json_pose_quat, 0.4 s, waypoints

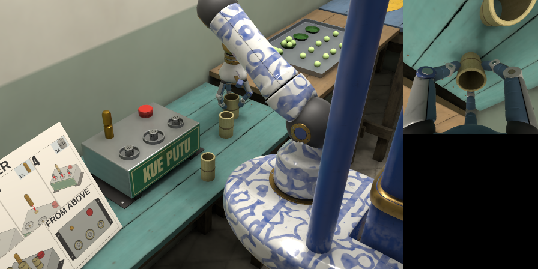R 468 -274 798, 0 1 -100, 95 32 0, 46, tips 0 -30 146, 27 15 146, -27 16 146. Base. Camera -276 788 1573, 52 -63 -57, -77 -63 0
{"arm": {"position": [0.468, -0.274, 0.798], "rotation": [0.002, -0.582, -0.813, -0.004], "gripper": 0.046, "thumb": [0.000, -0.030, 0.146], "index": [0.027, 0.015, 0.146], "middle": [-0.027, 0.016, 0.146]}, "base": [0.000, 0.000, 0.000]}

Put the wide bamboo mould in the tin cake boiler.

{"arm": {"position": [0.468, -0.248, 0.885], "rotation": [0.000, -0.611, -0.792, -0.002], "gripper": 0.031, "thumb": [0.000, -0.019, 0.142], "index": [0.011, 0.006, 0.140], "middle": [-0.012, 0.007, 0.140]}}
